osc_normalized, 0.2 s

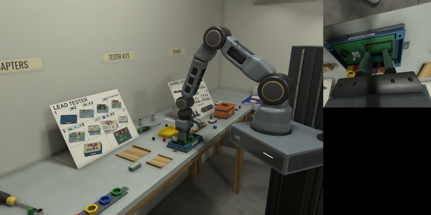R 288 -328 48, 0 -1 -100, 83 56 0, 29. Base. Camera 792 707 540, -33 -90 -28, -94 35 -1

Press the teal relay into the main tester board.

[0.000, 0.002, -0.033, 0.000, 0.000, 0.000, 1.00, 0.000, 0.000, 0.000]
